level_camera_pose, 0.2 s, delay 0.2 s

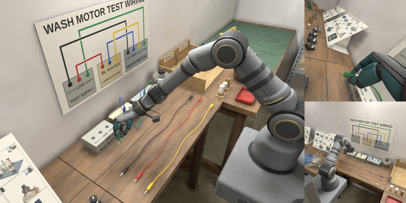R -129 618 616, -28 94 -20, -92 -32 -22, 1, tips 14 30 104, 13 50 106, 6 36 57. Base. Camera 742, 0 60 80, 100 0 0
R468654404472594480408468478001t500500500i500500500m500500500 B500500500

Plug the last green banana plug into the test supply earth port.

R469652412461591516423477440000t500505499i501494499
